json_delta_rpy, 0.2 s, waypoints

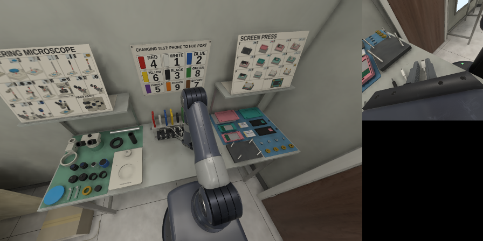R 289 -155 24, -55 -73 -41, -80 60 0, 18. Base. Head -12 48. Camera 18 137 762, 65 -14 -74, -21 -98 0

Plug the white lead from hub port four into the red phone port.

{"arm": {"position": {"x": -3.9, "y": -6.9, "z": -7.3}}, "base": {"forward": 0.1, "left": -0.1, "turn_left": 0.0}, "head": {"pan": -0.1, "tilt": 0.0}}
